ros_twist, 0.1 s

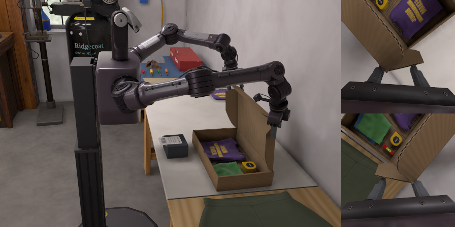R 685 -300 304, 24 21 -95, 63 71 32, 59. L 672 137 305, 26 -20 -95, -66 68 -32, 60. Base. Camera 47 -1327 902, 16 89 -43, 99 -16 4

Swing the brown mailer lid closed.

right_twist: {linear: {x: -0.081, y: 0.001, z: -0.026}, angular: {x: 0.00, y: 0.00, z: 0.00}}
right_gripper: {position: 0.059}
left_twist: {linear: {x: -0.087, y: -0.003, z: -0.016}, angular: {x: 0.00, y: 0.00, z: 0.00}}
left_gripper: {position: 0.060}
cmd_vel: {linear: {x: 0.000, y: 0.000}, angular: {z: 0.00}}
